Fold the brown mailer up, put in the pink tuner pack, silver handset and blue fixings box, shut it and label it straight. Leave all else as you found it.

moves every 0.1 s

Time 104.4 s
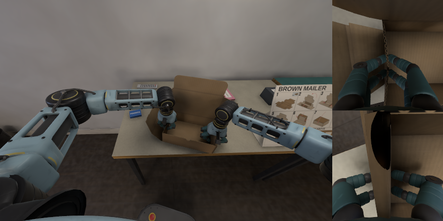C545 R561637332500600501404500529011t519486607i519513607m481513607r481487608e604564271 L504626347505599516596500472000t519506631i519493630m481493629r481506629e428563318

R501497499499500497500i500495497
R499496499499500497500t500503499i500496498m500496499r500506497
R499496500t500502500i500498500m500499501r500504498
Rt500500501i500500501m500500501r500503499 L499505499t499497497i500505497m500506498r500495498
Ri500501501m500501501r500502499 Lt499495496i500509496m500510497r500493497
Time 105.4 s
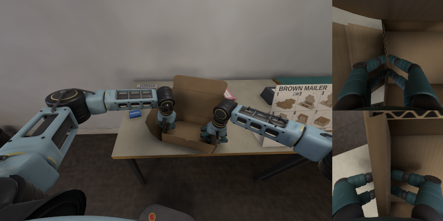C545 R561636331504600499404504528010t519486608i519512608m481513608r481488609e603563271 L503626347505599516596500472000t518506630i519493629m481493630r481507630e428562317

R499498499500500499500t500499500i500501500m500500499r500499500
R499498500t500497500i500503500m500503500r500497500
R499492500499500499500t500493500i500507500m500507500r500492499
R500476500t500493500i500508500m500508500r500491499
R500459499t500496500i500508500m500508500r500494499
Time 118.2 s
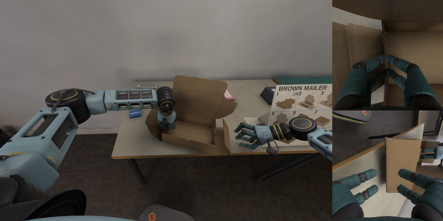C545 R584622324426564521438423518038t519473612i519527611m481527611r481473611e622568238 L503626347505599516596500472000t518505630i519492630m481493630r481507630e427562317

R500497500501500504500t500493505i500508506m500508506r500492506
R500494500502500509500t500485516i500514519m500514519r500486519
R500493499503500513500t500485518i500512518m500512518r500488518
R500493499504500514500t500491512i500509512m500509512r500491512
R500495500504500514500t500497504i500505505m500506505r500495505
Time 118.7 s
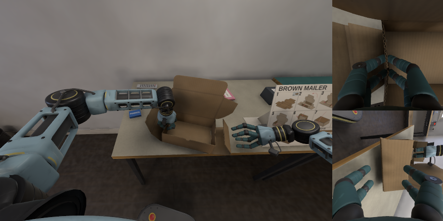C545 R584620324418552523450415515069t519457631i519541630m481541630r481458630e622569238 L503626347505599516596500472000t518505630i519492630m481493630r481507630e427562317

R499498500504500515500t500499501
R497501501504500515500i500502501m500502501r500498501
R496505500504500515500
R496506501504500514500e489524504
R495506501504500513500e488525504
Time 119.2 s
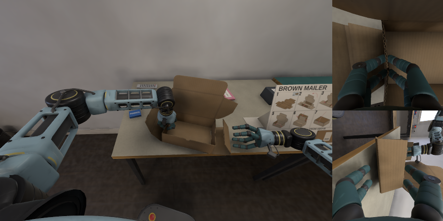C545 R583621324409532526469405509072t519456631i519544631m481544631r481456631e620576239 L503626347505599516596500472000t518505630i519492630m481493630r481507630e427562317

R490505502503501510500e489523502
R485502503e492517501
R481501504501500503500e492515500
R480499504e493512501
R481494505500500500500e497506500
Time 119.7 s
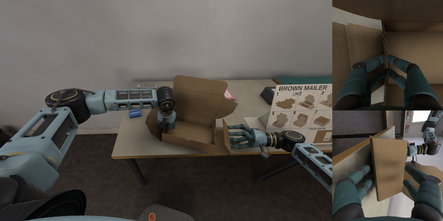C545 R577621326407525526476403507072t519456631i519544631m481544631r481456631e616584240 L503626347505599516596500472000t518505630i519492630m481493630r481507630e427562317

R481487505499500497500e501499499
R477481506497500490500e507488498
R472479507495500482500
R466482508493500473500
R462488509491500468500
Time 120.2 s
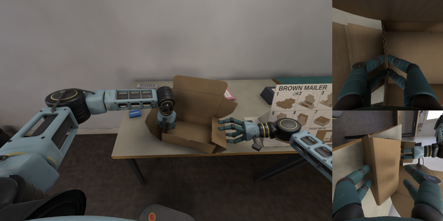C545 R566615329415546524456411513072t519456631i519544631m481544631r481455631e618579240 L503626347505599516596500472000t518505630i519492630m481493630r481507630e427562317

R462494510491500464500
R465498510491500465500
R476499507494500475500t500501500r500501500
R487499504497501486500
hold
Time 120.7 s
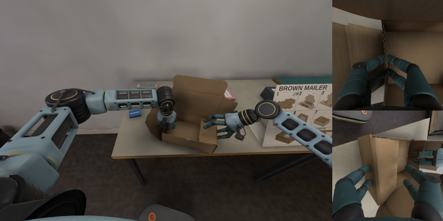C545 R556615332438576518427435521073t519455631i519544631m481544631r481454631e617571250 L503626347505599516596500472000t518505630i519492630m481493630r481507630e428562317

Rr500503500
Rt500502500
hold
R500502499500500502500t500501500i500488485m500488485r500501500
R502505499t499500500i500485482m500484482r500500501
R503507499500500503500i500487483m500487483r500500501
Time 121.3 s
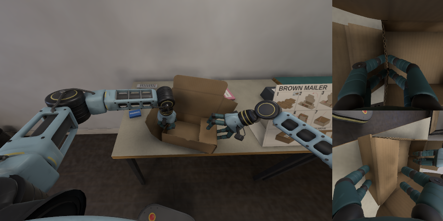C545 R556615332438576518427436521061t518454631i519532619m481532619r481454631e617571250 L503626347505599516596500472000t518505630i519492630m481493630r481507630e427562317

R503509499501500503500t500507500i500496502m500496502r500511500
R502509499501500503500t501509498i500501506m500502506r500513498
R500509499t501508496i500502504m500502504r500511495
R498508499r500507496
R497508500t500502498i500500499
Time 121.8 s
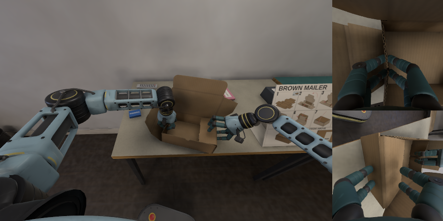C545 R557619332436575519428433521052t519463627i519531620m481531620r481464628e617573249 L503626347505599516596500472000t518505630i519492630m481493630r481507630e427562317

R497506500
R497505500499499499500t500501499i500499499
Rm500499499
hold
R497501500i500500499r501502499
R497501500500500500500r501502499
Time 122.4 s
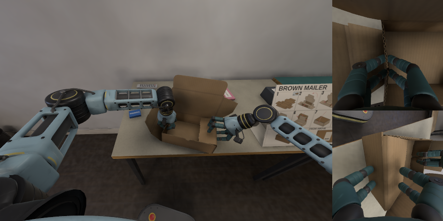C545 R557620332437576518427435521050t519464626i519530619m481530619r481465627e616573250 L503626347505599516596500472000t518505630i519492630m481493630r481507630e427562317

Rt500500499i500500499m500500499r501502499
Rr501502499
R497500500499500499500t500501499r501502499
R496501500498500493500t500501499i500499499m500499499r501502499
R495502500496500485500r501502499e495488516
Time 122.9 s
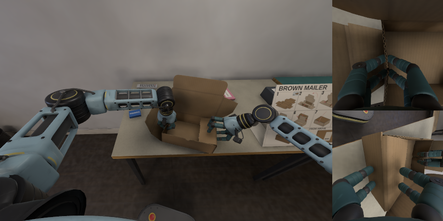C545 R557621332439577517426436522049t519464625i519530618m481530618r481465625e616573250 L503626347505599516596500472000t518505630i519492630m481493630r481507630e427562317

R495503500494500479500t500501499r501502499
R495504500493500476500t500501498r501502498
R496506501493500475500r500503498
R497508501494500476500i500499499m500499499
R498506500495500483500t500500499
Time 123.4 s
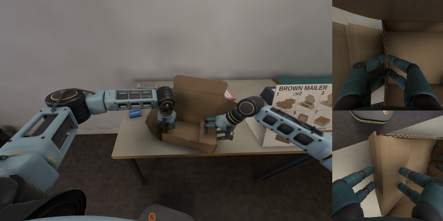C545 R556623332467594509410465526047t519466623i519529617m481529617r481467623e612567260 L503626347505599516596500472000t518505630i519492630m481493630r481507630e428562317

Ri500499499m500499499r500502499
Rt500501499i500499499m500499499r500501499
R500501499500500499500t500501499r500501498
Rm500499499
R500500500t500500499i500499499r500501498
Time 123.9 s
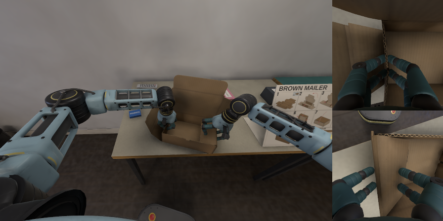C545 R556624332474596507407473527045t519467621i519528616m481528616r481468621e610567263 L503626347505599516596500472000t518505630i519492630m481493630r481507630e428562317

Rt500500499m500499499
Rt500500499i500499499
Rt500500499m500499499r500501499
Rt500500499i500499499m500499499r500501499
Rm500499499r500501499
R500504499499500495500t500501499i500499499m500499499r500502499
R499507499497500491500t500501499i500499499m500498499r500502499
R499507499497500491500t500501499i500498499r500502499
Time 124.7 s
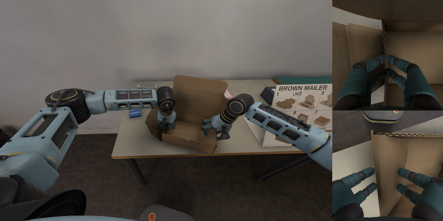C545 R556625332480598505406479527042t519468619i519526614m481526614r481470619e609566264 L503626347505599516596500472000t518505630i519492630m481493630r481507630e427562317

Rt500501499i500498499m500498499r500501499
Rt500501499m500499499r500501499
Rt500501499i500499499m500499499r500501499
Rt500501499i500499499m500499499r500502498 L500500500
Ri500499498m500499498
Rt500501498i500498498m500498498r500502498
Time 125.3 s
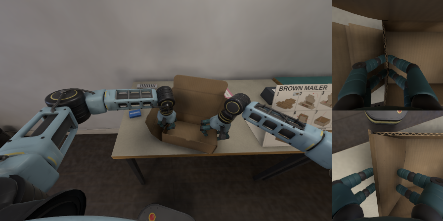C545 R556626332483598504405482527039t519469617i519525613m481524612r481470618e608566265 L503625346505599516596500472000t518505630i519492630m481493630r481507630e428562317

Rt500502498i500497498m500498498r500504498
Rt500503498i500497498m500497498r500506497
Rt500504498i500496498m500496498r500507496
R500506500500500497500t500508494i500495496m500495496r500511492
R500513500499500494500i500495496m500495496
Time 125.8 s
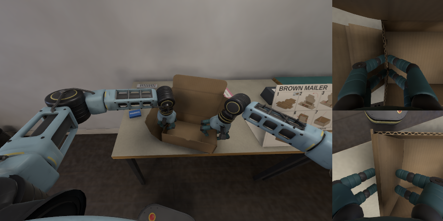C545 R556626332483598504405483528031t519473614i519521610m481521610r481474614e608566265 L503625346505599516596500472000t518505630i519492630m481493630r481507630e427562317

R499514500499500494500t500506495i500495496m500495496r500510493
R499509499499500496500t500505496i500495496m500495497r500508494
Rt500506497i500493498m500493499r500507496
Rt500503498i500496499m500496500r500504498
Rt500501500i500499501m500499501r500501500
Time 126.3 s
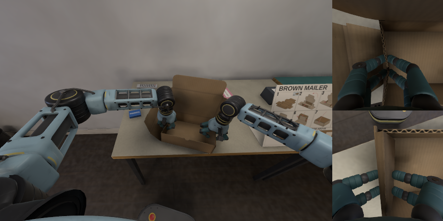C545 R557630332489599503405488528018t519480608i519515606m481515606r481480608e606567267 L503626347504599516596500472000t518505630i519491630m481493630r481507630e427562317

R497501500t500499501i500501501r500499501
R498502500500500498500t500502499i500497498m500497498r500504499
R501504499499500495500t500506497i500491494m500491494r500510495
R503506498498500491500t500507497r500511495
R504506498497500489500t500508498i500491495m500491495r500511496
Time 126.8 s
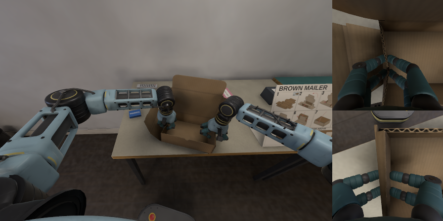C545 R557631331492600503404491528012t519482607i519510604m481510604r481483607e605567268 L503626347504599516596500472000t518505630i519491630m481493630r481507630e427562317

R505507498497500489500t500507498i500493497m500493497r500510497
R506510497497500491500t500506498i500493497m500493497r500510498
R507511497t500505498m500493496
R506511497
R506511498499500499500i500497500m500496499r500507496
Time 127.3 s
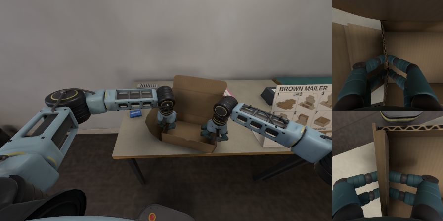C545 R560632331504600499404504528003t519487606i519507602m481507603r481488605e603566271 L504626347505599516596500472000t518505630i519491630m481493630r481507630e429562317

Rt500501500i500499503m500499502r500504499
Rt500500501i500501504m500501503r500501500
Rt500499501i500502504m500501504r500500501
Rt500498501m500501502r500499501
R502503498t500498501i500501501r500498502
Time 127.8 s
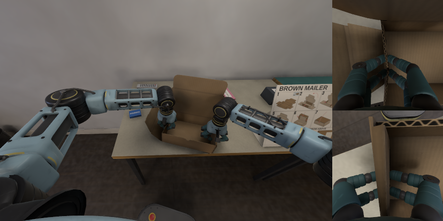C545 R561634331505600499404505528007t519486607i519510606m481510606r481487606e603567270 L503625347505599516596500472000t518505630i519491630m481493630r481507630e428562317

R502501498t500499500r500499501
R503499498t500501500r500501500
R504499498t500500499i500501500m500501500r500499499
R504500498m500502500
R503501498i500501499
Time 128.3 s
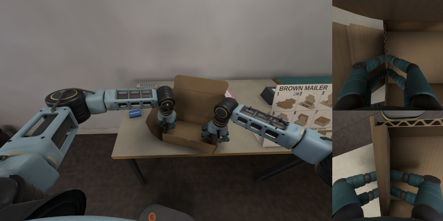C545 R562634330505600499404505528009t519486607i519511607m481511606r481486606e603567270 L503625346505599516596500472000t518505630i519491630m481493630r481507630e428562317

R502501498r500500499
Rm500500499
Rr500501500
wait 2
R502503499m500499499
R503505498
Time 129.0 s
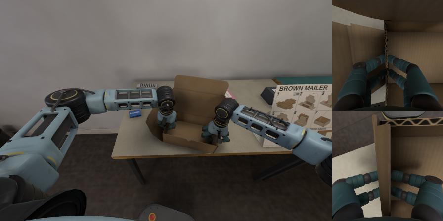C545 R562635330505600498404505528010t519485606i519512606m481512605r481486606e604567269 L503625346505599516596500472000t518505630i519491630m481493630r481507630e428562317

R503507498
R502507499m500499500
R501508499
R501508499i500499500
R501509499500500501500
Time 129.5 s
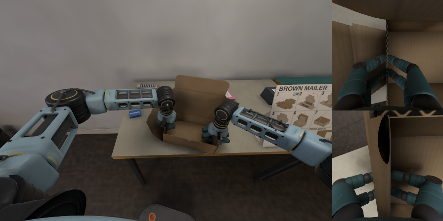C545 R563637330505600499404505528010t519485606i519512606m481512605r481486606e604568269 L503625347505599516596500472000t518505630i519491630m481493630r481507630e428562317

R500510499500500502500 L500501499
R500510500501500503500m500499501
R499511500501500504500
R499512499501500504500
R499513499500500504500
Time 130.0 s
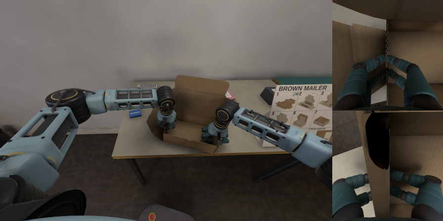C545 R562637331501600501404501528010t519485606i519511606m481511606r481486606e604569269 L504626347505599516596500472000t518505630i519491630m481493630r481507630e428562318

Rm500501500
Ri500501500
hold
hold
Rt500500501
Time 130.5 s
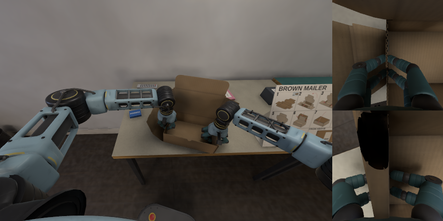C545 R562638331500600501404499528011t519485607i519512606m481512606r481486606e605569269 L504625347505599516596500472000t518505630i519491630m481493630r481507630e428562318

hold
R501512499t500495502i500507502m500507501r500496501
R501513499t500494502m500508502r500494502
R501511499i500507502m500507502r500493502
R501506498499500500500i500504502m500504502
